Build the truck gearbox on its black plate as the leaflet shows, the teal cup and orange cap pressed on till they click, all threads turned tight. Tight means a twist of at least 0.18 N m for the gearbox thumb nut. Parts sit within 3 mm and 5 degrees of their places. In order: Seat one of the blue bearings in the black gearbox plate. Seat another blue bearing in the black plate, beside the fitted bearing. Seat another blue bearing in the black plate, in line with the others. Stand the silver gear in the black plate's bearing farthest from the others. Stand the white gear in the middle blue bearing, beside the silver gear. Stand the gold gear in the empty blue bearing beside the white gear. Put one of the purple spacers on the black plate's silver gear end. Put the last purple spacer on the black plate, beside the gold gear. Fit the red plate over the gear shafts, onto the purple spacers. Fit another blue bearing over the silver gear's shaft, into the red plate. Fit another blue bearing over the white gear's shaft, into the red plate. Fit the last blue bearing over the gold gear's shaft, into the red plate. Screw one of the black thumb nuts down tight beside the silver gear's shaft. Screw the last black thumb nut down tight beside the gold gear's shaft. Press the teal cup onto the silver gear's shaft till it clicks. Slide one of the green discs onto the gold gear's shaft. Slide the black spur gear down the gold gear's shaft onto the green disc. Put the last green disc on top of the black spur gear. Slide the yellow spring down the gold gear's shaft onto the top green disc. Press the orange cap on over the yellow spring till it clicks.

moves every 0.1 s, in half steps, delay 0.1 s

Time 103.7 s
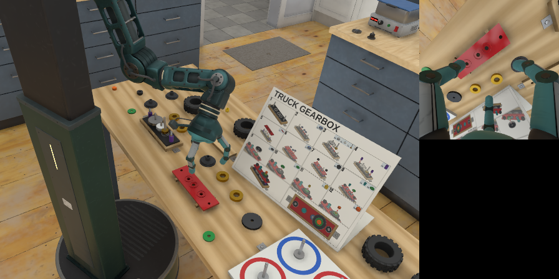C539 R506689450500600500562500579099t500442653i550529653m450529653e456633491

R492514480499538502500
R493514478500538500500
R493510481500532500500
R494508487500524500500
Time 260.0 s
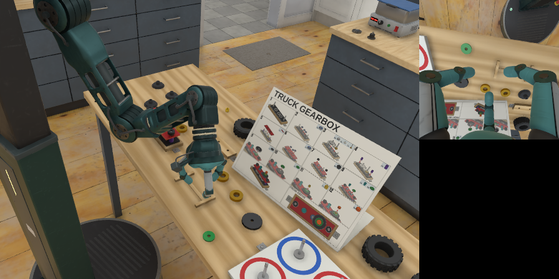C539 R507683418500600500479500598059t500462644i533519645m467519645e452662456

R559522490500472500500
R572530488500468500500
R579536487500464500500
R583542487499462497500
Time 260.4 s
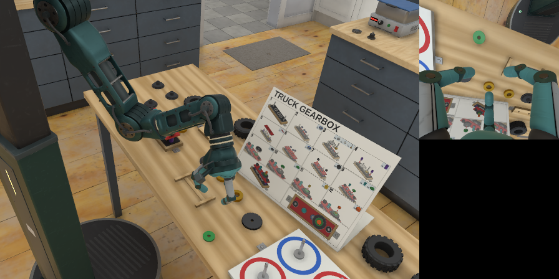C539 R519688416499600500460499592059t500462644i533519645m467519645e456659454

R583546487499464497500
R576546488499468497500
R565542488499472497500
R547532493499478497500
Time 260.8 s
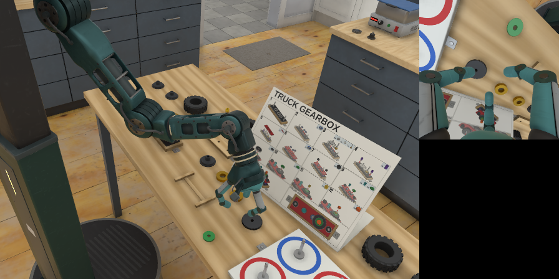C539 R535697413499600500439499579059t500462644i533519645m467519645e464653452

R530520495501486498500
R514510498
hold
R498500499498500499500
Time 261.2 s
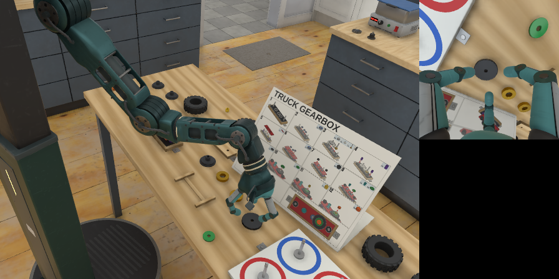C539 R541701412500600501432499573059t500462644i533519645m467519645e468649450

hold
R500502500
R506506501
R513512500
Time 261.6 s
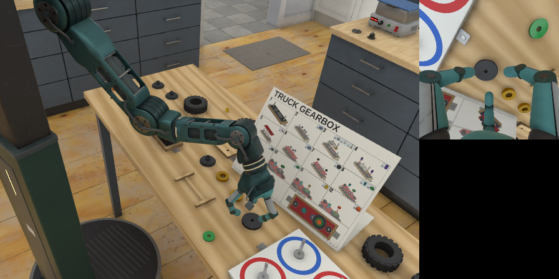C539 R540701412500600500432500573059t500462644i533519645m467519645e468650450

R512528499
R504542500
R500544500
R500536500
